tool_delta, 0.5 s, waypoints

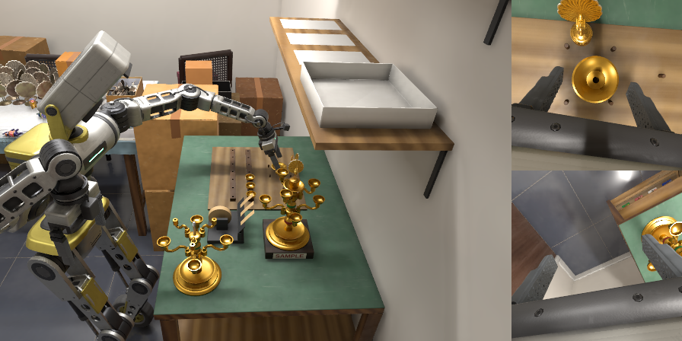R -342 618 582, 0 100 0, 21 0 98, 110. L 137 896 1323, 42 91 -5, -12 0 -99, 82. Base. Camera 966, 3 58 81, 100 -5 0

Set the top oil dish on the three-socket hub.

R500500500 L493500527500500500500 B500500500
